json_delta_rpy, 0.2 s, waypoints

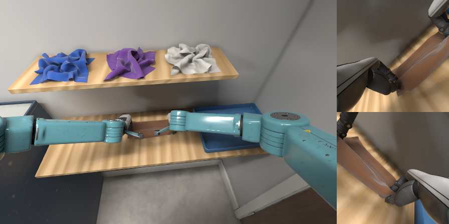R 548 -82 17, 0 -6 -100, 100 0 0, 0, tips 15 35 126, 22 51 126, 4 49 126. L 553 121 31, 11 0 -99, -99 1 -11, 0, tips 16 -36 125, 22 -51 126, 4 -50 126. Base. Camera 124 -9 613, 67 -8 -74, -12 -99 0

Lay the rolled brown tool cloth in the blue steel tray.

{"right": {"position": {"x": 1.0, "y": -0.1, "z": -2.0}, "rotation": {"roll": 0.0, "pitch": -0.1, "yaw": 0.0}, "thumb": {"thumb_x": 3.1, "thumb_y": 31.9, "thumb_z": -13.0}, "index": {"index_x": -3.6, "index_y": -18.6, "index_z": -8.7}, "middle": {"middle_x": 0.9, "middle_y": -10.6, "middle_z": -5.8}}, "left": {"position": {"x": 0.4, "y": 0.3, "z": 0.0}, "thumb": {"thumb_x": 2.8, "thumb_y": -30.4, "thumb_z": -13.4}, "index": {"index_x": -3.3, "index_y": 20.0, "index_z": -9.7}, "middle": {"middle_x": 1.0, "middle_y": 11.4, "middle_z": -6.3}}, "base": {"forward": -0.1, "left": -0.2, "turn_left": 0.0}}
